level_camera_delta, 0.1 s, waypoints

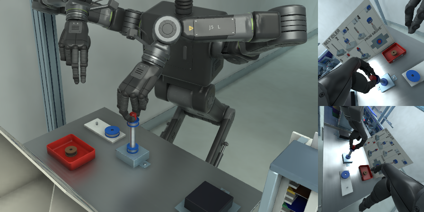R -198 403 895, 1 100 -4, 7 -4 -100, 96, tips 15 -12 123, 24 105 124, 7 106 125, -10 40 66, -22 39 60. L -45 450 746, 3 100 3, 66 -4 75, 8, tips 15 -34 124, 24 -58 125, 6 -57 125, -10 -43 56, -22 -42 51. Camera 588, 2 49 87, 100 -5 0

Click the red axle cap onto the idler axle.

R500500501500500500500t500500501i500501500m500500500r500500500l500500500 L500497500500500500492t500494498i500503499m500503499r500500500l501500500
